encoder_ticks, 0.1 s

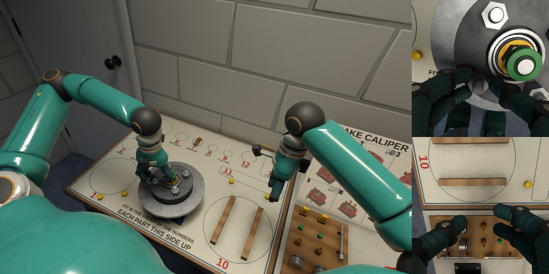R joints 114 88 -58 117 114 -105 59, 420 -265 212, -1 0 -100, 100 3 -1, 28, tips 0 -23 145, 12 22 147, -12 22 146. L joints 125 58 -74 128 -73 88 18, 355 70 130, 0 1 -100, 18 -98 -1, 17, tips 0 18 145, 12 -16 147, -12 -17 147. Torso joints 375. Base. Camera 21 -227 710, 68 28 -67, 42 -91 5
3350,3052,1392,3376,3342,855,2715,28,0,-23,145,12,22,147,-12,22,146,3473,2708,1210,3507,1222,3048,2257,17,0,18,145,12,-16,147,-12,-17,147,375,0,0,2048

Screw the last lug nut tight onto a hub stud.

3351,3052,1393,3376,3342,855,2716,28,0,-23,145,12,22,147,-12,21,146,3463,2705,1223,3510,1219,3057,2064,0,0,10,142,12,-10,145,-12,-11,145,375,0,0,2048
